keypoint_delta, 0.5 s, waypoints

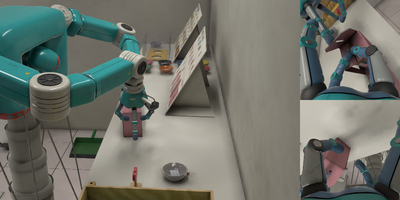R -56 542 1128, 0 97 26, -100 1 -4, 34, tips 0 -23 111, 96 0 109, 0 24 111, -96 0 109. L -67 542 1240, 2 37 -93, -100 -1 -2, 0, tips 0 10 121, 75 0 122, 0 -1 120, -78 0 121. Base. Camera 640, -1 39 92, 100 1 0

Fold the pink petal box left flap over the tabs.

R497521512497495514506496515t500500500i500500500m500500500r500500500 L502500500t500490495i500500500m500513491r500500500 B500500500
